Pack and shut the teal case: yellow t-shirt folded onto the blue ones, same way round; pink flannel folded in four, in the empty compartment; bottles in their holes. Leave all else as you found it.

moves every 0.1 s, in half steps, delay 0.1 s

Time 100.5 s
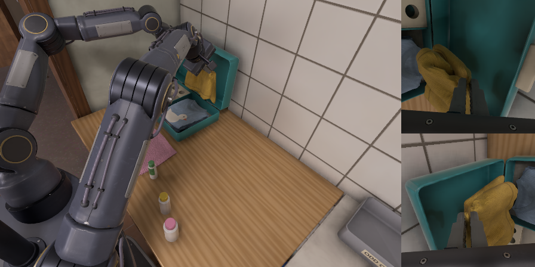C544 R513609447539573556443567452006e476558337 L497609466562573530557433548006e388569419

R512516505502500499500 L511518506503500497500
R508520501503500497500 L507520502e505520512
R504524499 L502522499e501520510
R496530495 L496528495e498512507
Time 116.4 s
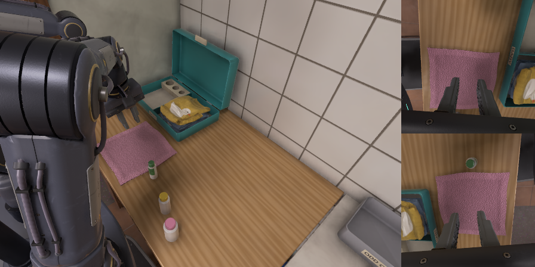C544 R452616377507599512425514435026e463532298 L422616412512599507575486565026e355533364

R500504497 L499502498
R500514497e497514500 L499514498e501514502
R500530497e496532498 L500530497e500532500
R499542498e497542500 L500542497e500542500
R499550498e500544503 L500550497e503542503
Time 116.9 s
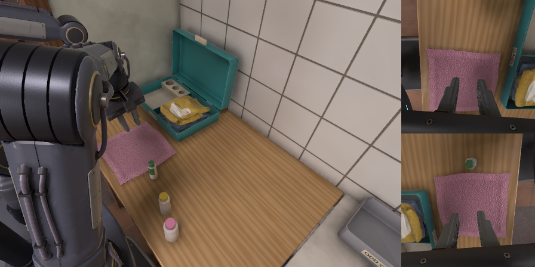C544 R452621377507599512425514435026e462537298 L422621412512599507575486565026e355539365

R500550497e500542503 L500550497e503542503
R500542497e500540500 L500540497e500540500
R499538496e500540500 L499538498e500540500
R500536497e502540499 L499538498e500540500
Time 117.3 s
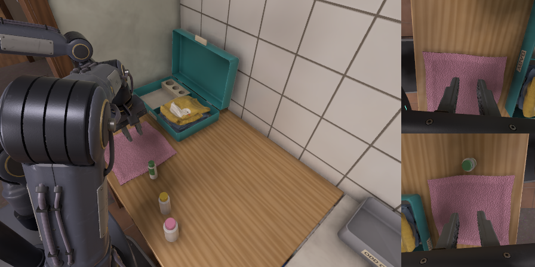C544 R452632377507599512425514435026e462546299 L422632412512599507575486565026e356548365

R500536497e502540499 L500536497e500540500
R499536498e500540500 L500536497e499540498
R499530498e500540497 L500528497e497540497
R500514497e500528494 L499514496e496530495
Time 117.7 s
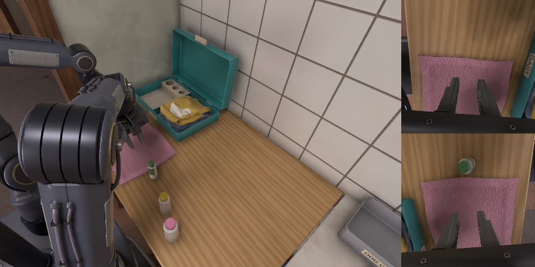C544 R452640377508599512425514435026e463555299 L422641412512599507575486565026e355556365

L499502496
hold
hold
hold
